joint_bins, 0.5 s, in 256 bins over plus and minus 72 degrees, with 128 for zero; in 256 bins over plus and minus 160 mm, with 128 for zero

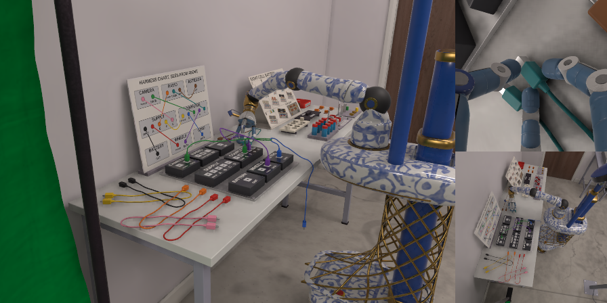R joints 4 76 -28 48 65 97 41, 617 13 821, -19 72 -67, 17 -65 -74, 24, tips 0 -19 147, 18 10 146, -18 10 146. Torso joints 509. Base. Camera -192 1474 1375, 49 -80 -34, -85 -52 0

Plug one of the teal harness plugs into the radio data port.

128 128 128 128 128 128 128 0 128 135 128 123 125 128 133 125 128 128 128 128 128
